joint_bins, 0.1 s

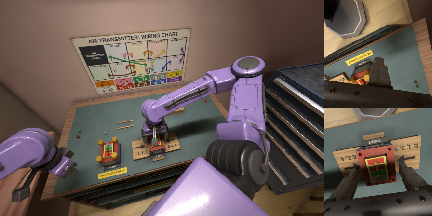R joints 128 68 39 136 -68 -83 116, 355 -243 99, 0 0 -100, 49 87 0, 90. L joints 104 37 77 114 -52 -98 38, 430 88 162, 0 0 -100, 91 41 0, 0. Torso joints 764. Base. Head -43 48. Camera 108 -54 664, 49 -46 -74, -68 -73 0

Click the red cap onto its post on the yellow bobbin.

137 146 123 127 131 112 118 244 128 128 128 128 128 128 128 0 128 128 128 128 128 128
